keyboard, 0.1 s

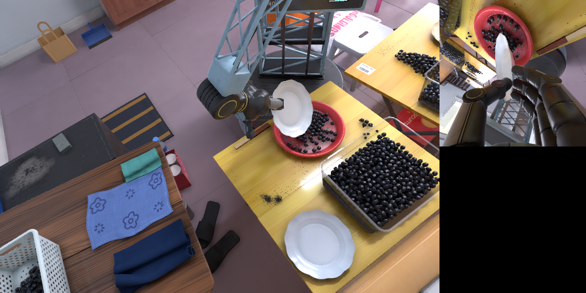R 39 697 568, 48 76 44, -87 37 31, 0, tips 0 -13 175, 30 6 177, 0 9 178, -30 6 177. Camera 896, -15 84 52, 98 18 0

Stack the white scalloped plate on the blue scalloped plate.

> a3 r1 s4 k2 l3
